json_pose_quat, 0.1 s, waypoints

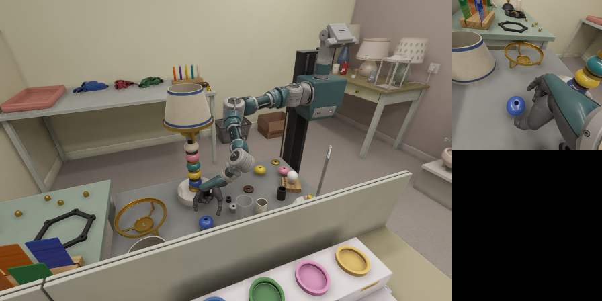R 471 -709 58, 38 -22 -90, -50 -87 0, 48, tips 15 4 124, 15 89 125, 6 44 74, -9 40 66, -21 39 60. Base. Camera 1045 -791 659, -83 22 -52, 27 96 -1
{"arm": {"position": [0.471, -0.709, 0.058], "rotation": [0.060, 0.941, -0.253, 0.218], "gripper": 0.048, "thumb": [0.015, 0.004, 0.124], "index": [0.015, 0.089, 0.125], "middle": [0.006, 0.044, 0.074], "ring": [-0.009, 0.040, 0.066], "little": [-0.021, 0.039, 0.060]}, "base": [0.000, 0.000, 0.000]}

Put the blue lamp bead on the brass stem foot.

{"arm": {"position": [0.472, -0.707, 0.058], "gripper": 0.047, "ring": [-0.010, 0.040, 0.065], "little": [-0.021, 0.039, 0.058]}, "base": [0.000, -0.001, 0.000]}
